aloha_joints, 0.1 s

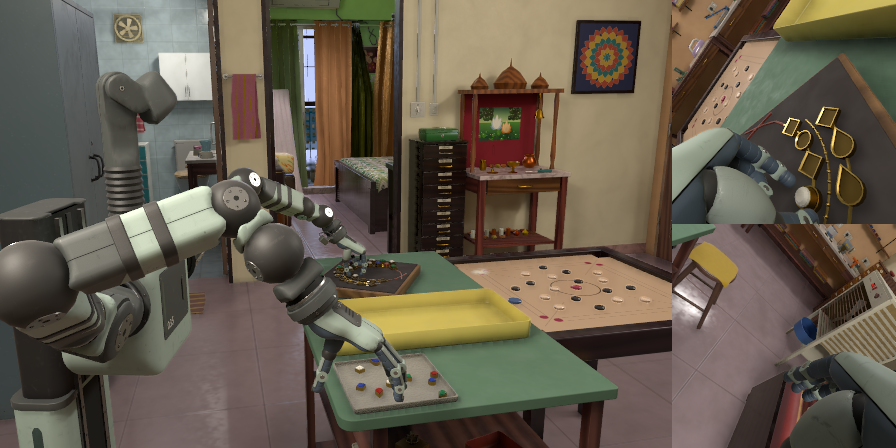R joints 163 61 42 105 70 -12 -51, 479 -361 235, 0 0 -100, 100 0 0, 81, tips 13 -10 103, 18 89 104, 3 90 105, -11 90 102. L joints 146 59 -25 63 -10 -34 -52, 464 653 56, 1 -1 -100, -100 -8 -1, 14, tips 13 -21 104, 13 -58 106, 5 -37 60, -8 -34 54. Torso joints 622. Base. Camera 487 -1018 595, -5 97 -23, 100 5 -1
[2.554, 1.028, -0.441, 1.094, -0.168, -0.598, -0.910, 0.17, 0.013, -0.021, 0.104, 0.013, -0.058, 0.106, 0.005, -0.037, 0.060, -0.008, -0.034, 0.054, 2.845, 1.058, 0.725, 1.828, 1.224, -0.217, -0.888, 1.00, 0.013, -0.010, 0.103, 0.018, 0.089, 0.104, 0.003, 0.090, 0.105, -0.011, 0.090, 0.102, 0.622, 0.000, 0.000, 0.000]

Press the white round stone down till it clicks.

[2.544, 1.028, -0.418, 1.061, -0.166, -0.639, -0.892, 0.16, 0.013, -0.020, 0.104, 0.012, -0.057, 0.105, 0.005, -0.037, 0.061, -0.009, -0.034, 0.055, 2.845, 1.057, 0.725, 1.828, 1.223, -0.217, -0.888, 1.00, 0.013, -0.010, 0.103, 0.018, 0.089, 0.104, 0.003, 0.090, 0.105, -0.011, 0.090, 0.102, 0.621, 0.000, 0.000, 0.000]
